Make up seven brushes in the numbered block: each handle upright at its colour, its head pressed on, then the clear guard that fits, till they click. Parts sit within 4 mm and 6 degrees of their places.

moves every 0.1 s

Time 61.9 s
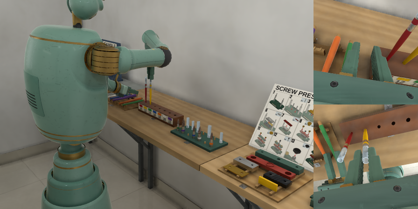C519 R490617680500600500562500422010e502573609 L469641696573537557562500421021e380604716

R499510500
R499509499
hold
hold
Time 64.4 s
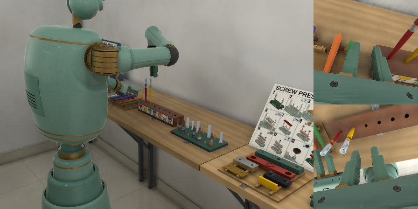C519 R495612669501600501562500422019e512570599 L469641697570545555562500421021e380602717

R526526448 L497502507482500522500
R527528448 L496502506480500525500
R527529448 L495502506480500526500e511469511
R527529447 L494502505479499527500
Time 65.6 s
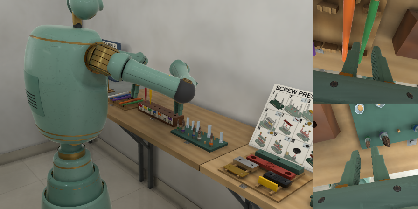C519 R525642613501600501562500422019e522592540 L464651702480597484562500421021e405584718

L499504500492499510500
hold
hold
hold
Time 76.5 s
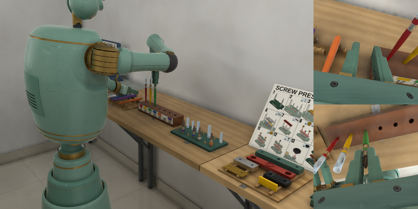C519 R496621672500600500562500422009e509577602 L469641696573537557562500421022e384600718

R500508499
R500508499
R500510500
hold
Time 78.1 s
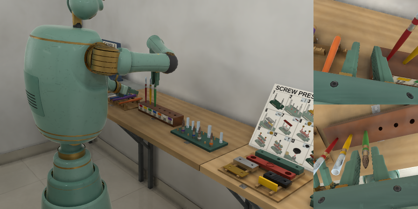C519 R496622672500600501563500422020e509578601 L469641696573537557562500421022e384600718

R500491500
R499483500
R499474499
R500469499
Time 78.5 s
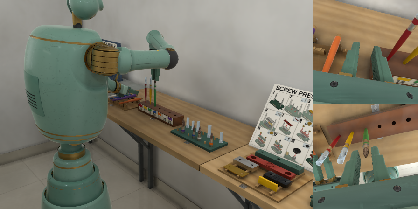C519 R496614672500600501563500422020e510573602 L469641696573537557562500421022e384600718

R500474500
R500482499
R502490496
R508496490
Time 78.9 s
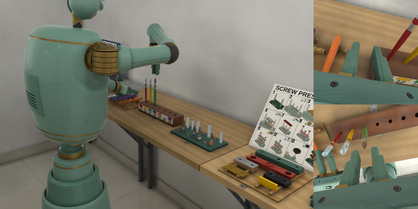C519 R497607671500600501563500422020e510567602 L469641696573537557562500421022e384600718

R517504479
R526513468
R533523460
R536530456
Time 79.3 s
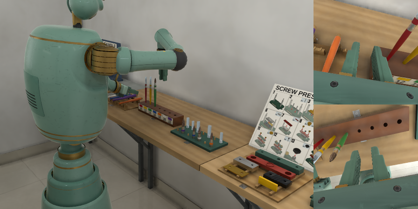C519 R508614658500600501563501422020e518572589 L469641696573537557562500421022e384599718

R536533456
R535534456
R535534456e507529455
R535534456
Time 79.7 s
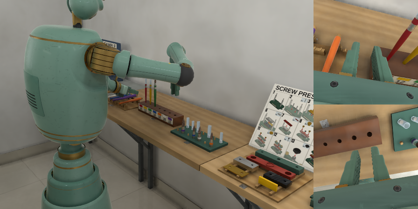C519 R523628639500600501563501422020e524583569 L469641696573537557562500421022e384599718

R536534456
R536534457
R534532458
R530529462
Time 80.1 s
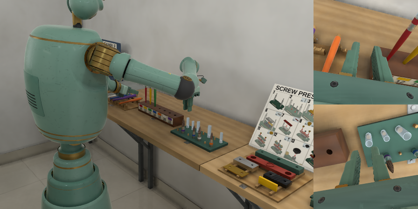C519 R538642622500600501563501422020e523592552 L469641696573537557562500421022e384599718

R522521472
R514513483
R506505493
hold
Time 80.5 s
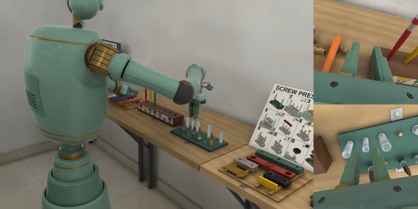C519 R543647615500600501563500422020e522595546 L469641696573537557562500421022e384599718

hold
R499506500
R500512500
R500519499
R499521499
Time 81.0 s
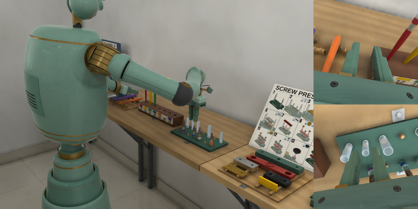C519 R543652615500600501562500422020e521597546 L469641696573537557562500421022e384599718

R499516500
R500508500
R500503500
hold
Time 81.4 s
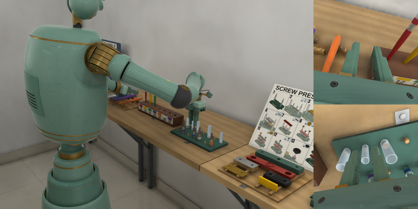C519 R543657615501600501562500422020e520599546 L469641696573537557562500421022e384599718

hold
R499499500
R499499500500500500480
hold
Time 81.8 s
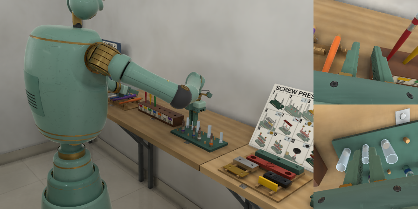C519 R543657615501600501562500422012e520599546 L469641696573537557562500421022e384599718

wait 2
R500499500
R500493500
R500484500
R499471501
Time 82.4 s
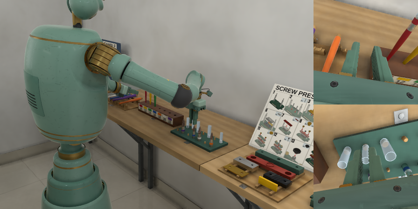C519 R543654615501600501563500422012e520598546 L469641696573537557562500421022e384599718

R497460503
R489457512
R481459522
R471462534
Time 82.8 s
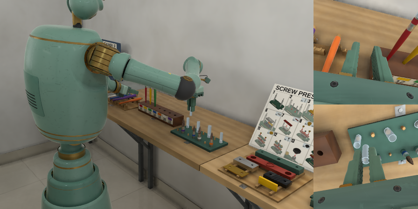C519 R539637620501600501562500422012e524590549 L469641696573537557562500421022e384599718

R465465542
R462467545
R462467545
R462466545
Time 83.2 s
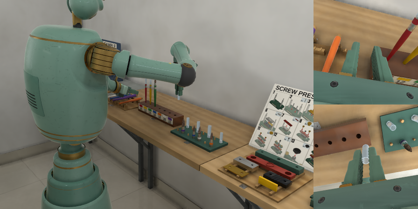C519 R524623638501600500563500422012e525581567 L469641696573537557562500421022e384600718

R462466546
R461467546
R462468545
R462473544
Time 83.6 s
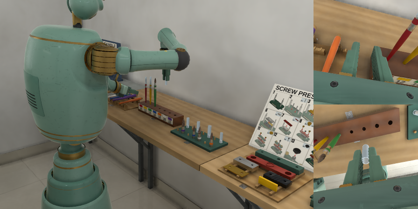C519 R508610657500600500563500422012e519569587 L469641696573537557562500421022e384600718

R465481541
R472490532
R482497522
R491500510
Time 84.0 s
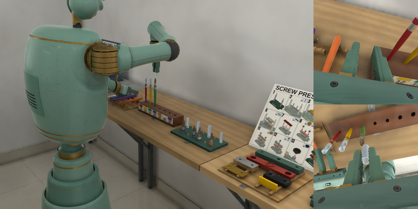C519 R496604671500600500563500422012e510564602 L469641696573537557562500421022e384600718

hold
R500500500
hold
hold
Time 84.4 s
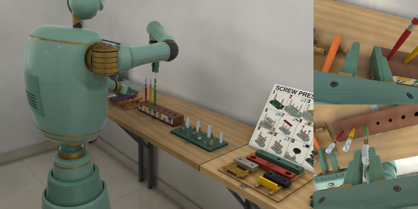C519 R496605672500600501563500422012e510564602 L469641696573537557562500421022e384599718

R500502499e500506500
R500506499
R500511500
R500515500
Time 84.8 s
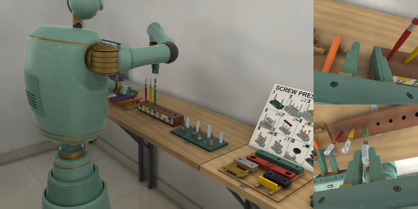C519 R496607672500600501563500422012e510567602 L469641696573537557562500421022e384599718

R500519500
R500519499
R500517499
R499514499
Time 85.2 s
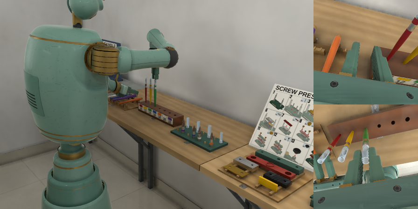C519 R496615672500600501563500422012e510573602 L469641696573537557562500421022e384599718

R500511500
R500509500
hold
hold
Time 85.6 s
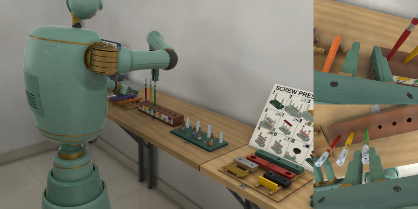C519 R496617672501600501563501422012e509574602 L469641696573537557562500421022e384599718

R500503499
R500499499
hold
hold
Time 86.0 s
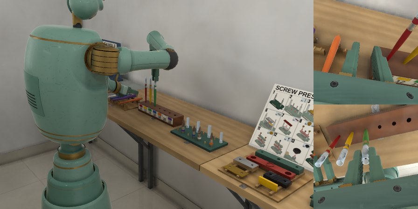C519 R496617672500600501563500422012e510574602 L469641696573537557562500421022e384600718

hold
hold
R500499500500500500510
hold
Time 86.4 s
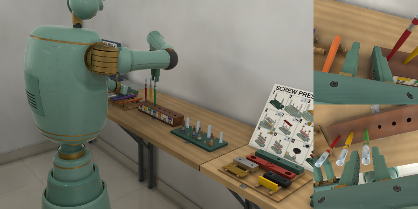C519 R496617672500600501563500422022e510574602 L469641696573537557562500421022e384599718

hold
hold
R499498499
R500493499
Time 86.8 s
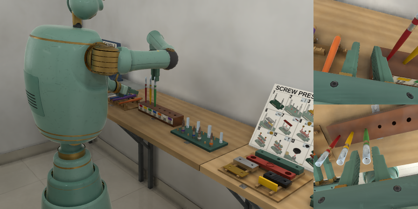C519 R496616672500600501563500422022e510573602 L469641696573537557562500421022e384599718

R500487500
R500480500
R500477499
R503482494
